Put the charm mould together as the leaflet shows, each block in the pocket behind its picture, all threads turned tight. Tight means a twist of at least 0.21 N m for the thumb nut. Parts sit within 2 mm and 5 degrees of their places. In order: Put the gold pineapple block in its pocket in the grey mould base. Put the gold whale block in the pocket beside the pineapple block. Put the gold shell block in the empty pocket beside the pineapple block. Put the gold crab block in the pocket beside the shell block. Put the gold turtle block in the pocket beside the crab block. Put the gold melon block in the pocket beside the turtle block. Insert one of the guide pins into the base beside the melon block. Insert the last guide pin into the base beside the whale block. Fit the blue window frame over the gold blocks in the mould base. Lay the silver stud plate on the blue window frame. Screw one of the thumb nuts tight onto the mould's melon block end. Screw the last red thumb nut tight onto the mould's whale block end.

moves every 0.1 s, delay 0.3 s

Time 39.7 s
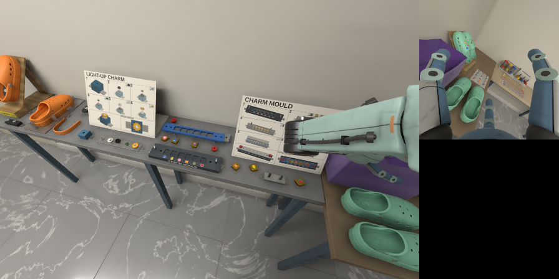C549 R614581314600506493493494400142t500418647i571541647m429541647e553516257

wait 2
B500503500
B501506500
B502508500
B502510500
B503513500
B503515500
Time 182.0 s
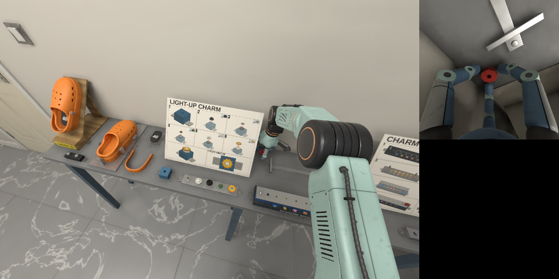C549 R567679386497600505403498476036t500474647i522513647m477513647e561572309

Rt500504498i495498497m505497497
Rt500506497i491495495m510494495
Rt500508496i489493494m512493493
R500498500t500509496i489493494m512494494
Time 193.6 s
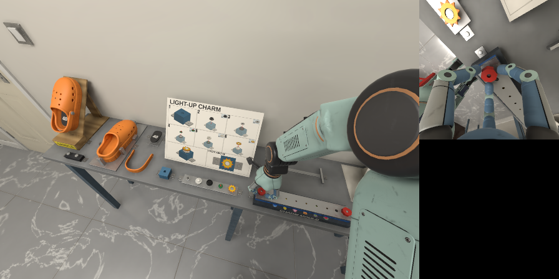C549 R552669329500600500595500531035t500475646i522513646m477513647e553532283

R500500500500441500500
R500500500500442500500
R500500500499441500500
R500500500499441500500
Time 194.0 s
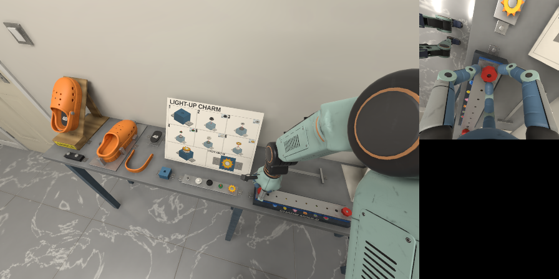C549 R552668329500600501536499593037t500474647i523513646m477513647e553532283

R500500500500441500500
R500500500500442500500
R500500500500442500500
R500500500500442500500
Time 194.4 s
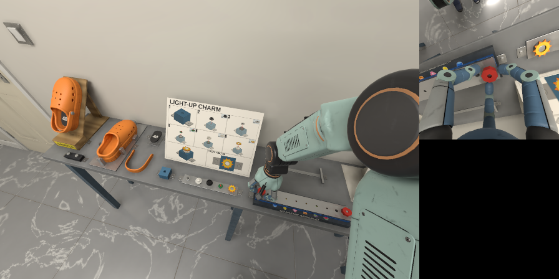C549 R552668329500600500439500579037t500473647i523513646m477513647e553532283

R500500500500441500500
R500500500500441500500
R500500500500442500500
R500500500500441500500
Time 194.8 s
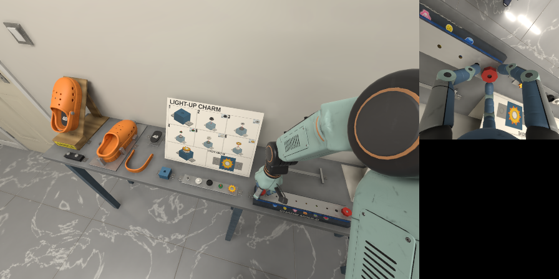C549 R552668329500600500401500513037t500473647i523513646m477513647e553532283

R500500500500442500500
R500500500500441500500
R500500500500446500500
R500500500500465500500
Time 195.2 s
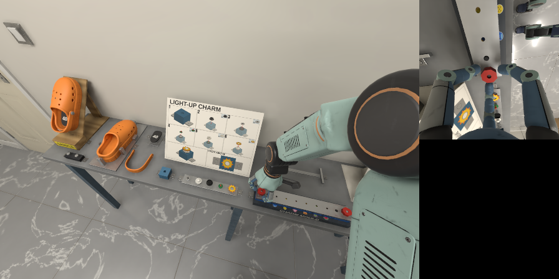C549 R552668329500600500428500431037t500473647i523513646m477513647e553533283

R500500500500487500500
hold
hold
R500500500500502500500t500505500i496498500m504497500
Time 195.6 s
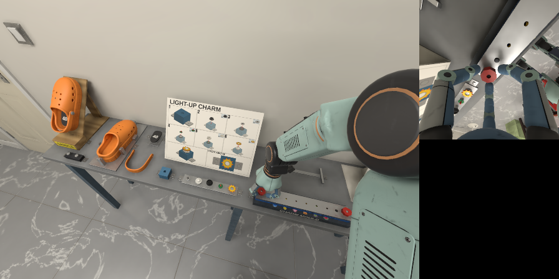C549 R552669329500600500484500401037t500473647i523513646m477513647e553533283

R500500500500504500500
R500500500500504500500t500505500i496498500m504497500
R500500500500508500500t500504500i496497500m504498500
R500500500500528500500t500504498i496497498m506497497
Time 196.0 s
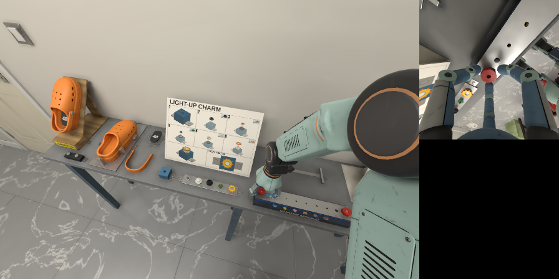C549 R552669329500600500482500402033t500476647i521513646m479512647e553533283

R500500500500548500500t500507497i493495496m509494495
R501500500500557500500i492496496m509493495
R501500500500558500500t500508496i490495495m510492494
R501499500500560500500t500510495i488494494m513490493
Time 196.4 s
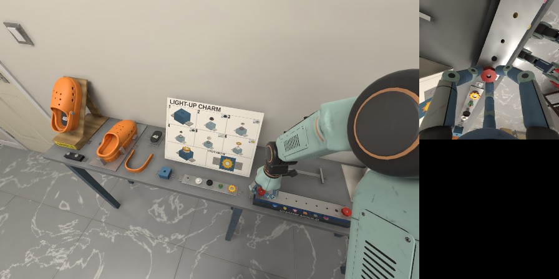C549 R552668329500600500452500412027t500479647i518510646m482512647e553532283

R501499500500559500500t500511495i486492493m515489492
R500499500500558500500t500512495i485491492m516487491
R500499500500559500500t500513494i484490491m517486490
R501499500500558500500
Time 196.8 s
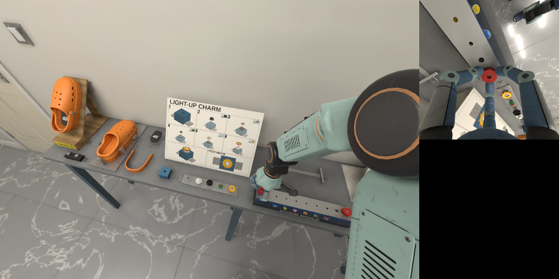C549 R552669329500600500402500482025t500480646i517511646m482512646e554533283

R501499500500559500500
R501499500500559500500m516487490
R501499500500559500500
R501499500500559500500
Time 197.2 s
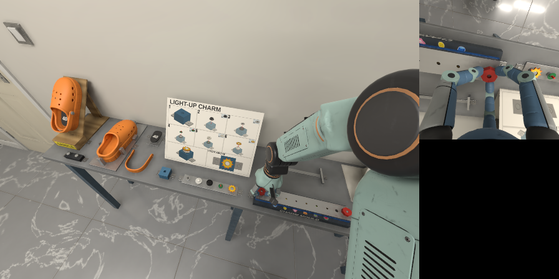C549 R552669329500600500424500565025t500480646i518510646m483512646e554533283

R501499500500559500500
R501499499500560501500i483492491m515486491
R501499499500558501500
R501499500500559500500
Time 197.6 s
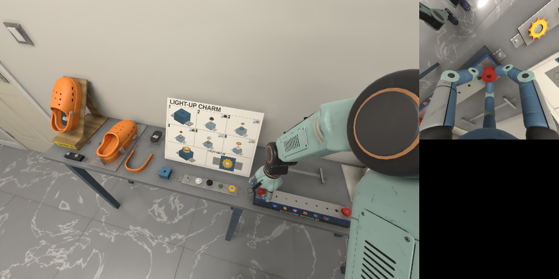C549 R552669330500600500515500599025t500480646i518510646m483511646e553533283

R500499500499559500500
R500499499500559500500
R501499499500559500500
R500499499500558500500
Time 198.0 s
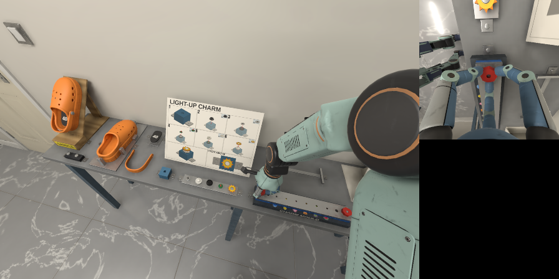C549 R552669330500600501580500560025t500479646i517510645m483511646e554533283

R500499500500559500500
R500499500500558500500
R500499500500558500500
R500499500500558500500
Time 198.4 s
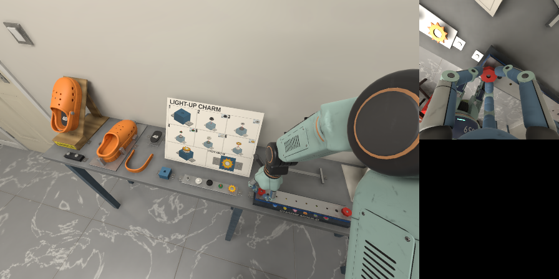C549 R552669329500600501593500463025t500479646i517510645m482510646e553533283

R500499500500553500500
R500499500500533500500
R500499500500511500500i485491492m516486490
Rt500509496i491495495m510489493
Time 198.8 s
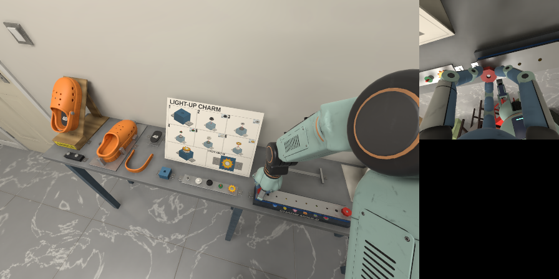C549 R552669329500600500542500409025t500479646i517510645m482510646e554533283

hold
Rt500510496
hold
R500499500500498500500t500505498i495497498m506495497
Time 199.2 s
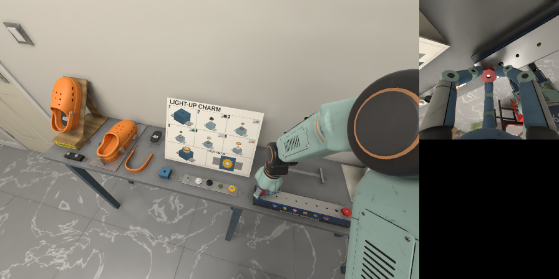C549 R552669329500600500523500403025t500479646i517510645m482510646e554533283

R500499500500494500500t500500499i500499500m501500500
R500499501500480500500t500498500i502501500m498501500
R500499501500460500500t500497500i503501500m497502500
R500500500500446500500
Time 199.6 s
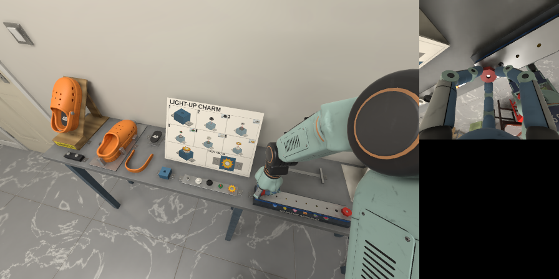C549 R552669329500600500526500403026t500479646i517511645m481510646e554533283

R500500500500442500500t500498500m499501500
R500500500500441500500m499501500
R500500500500442500500i502501500m499501500
R500500500500442500500t500499500
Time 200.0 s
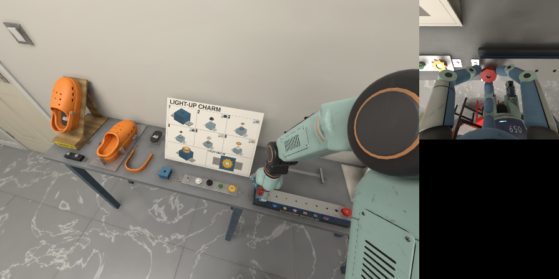C549 R552669329500600500579500438032t500475646i520512646m478512646e554533283

R500500500500442500500i502501501
R500500500500441500500i502500501m500501500
R500500500500441500500
R500500500500441500500i501500500
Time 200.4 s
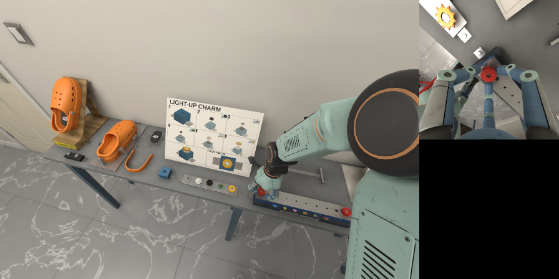C549 R552669330500600500597500522035t500474646i521513646m477512646e553533283

R500500500500442500500
R500500500500441500500
R500500500500441500500
R500500500500442500500
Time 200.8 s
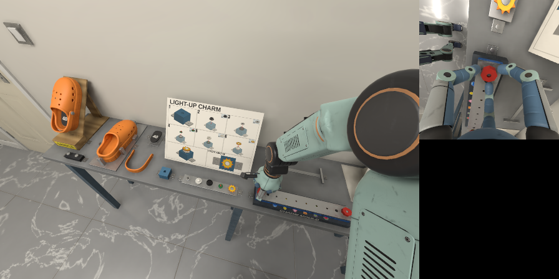C549 R552669330500600500543500590036t500474646i523513646m477513647e553533283

R500500500499441500500
R500500500499442500500
R500500500500441500500
R500500500500441500500
